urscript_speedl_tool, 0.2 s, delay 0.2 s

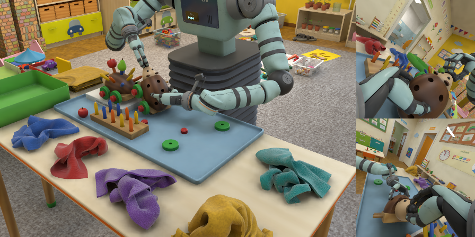R -124 438 1234, 37 92 -15, 0 -17 -99, 19, tips 12 24 104, 20 55 105, 5 56 104. L -68 516 1158, -43 10 90, 90 -6 44, 35, tips 13 -5 104, 12 -67 105, 5 -38 53. Base. Camera 609, 0 47 88, 100 1 0

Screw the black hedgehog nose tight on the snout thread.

speedl(in_tool([-0.002, 0.002, 0.000, -0.03, 0.69, 1.94]), a=5) # right
rq_move(243) # right
set_thumb([0.000, 0.000, 0.000]) # right
set_index([-0.001, -0.006, -0.001]) # right
set_middle([0.000, 0.000, 0.000]) # right
speedl(in_tool([0.000, 0.000, 0.000, 0.00, 0.00, 0.00]), a=5) # left
rq_move(192) # left
set_thumb([0.000, 0.000, 0.000]) # left
set_index([0.000, 0.000, 0.000]) # left
set_middle([0.000, 0.000, 0.000]) # left
set_base([0.000, 0.000, 0.00])
